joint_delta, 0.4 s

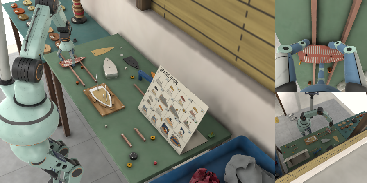R joints -46 45 93 -10 37 85, 357 393 20, 0 -1 -100, 86 -52 1, 78, tips 0 -44 146, 27 17 147, -56 33 148. Torso joints 276. Base. Camera -374 -1370 1246, 46 62 -63, 80 -60 0

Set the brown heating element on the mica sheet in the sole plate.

R498472503506524495485t500507499i491506498m522485500
